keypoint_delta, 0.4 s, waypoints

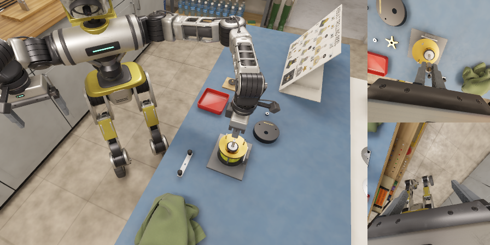R -408 484 397, 0 100 0, -93 0 -36, 110. L 161 607 422, 0 100 0, -36 0 -93, 15. Base. Camera 793, -2 79 61, 100 2 0

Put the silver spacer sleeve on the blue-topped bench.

R500500500 L432493583501499504498499495 B500500500
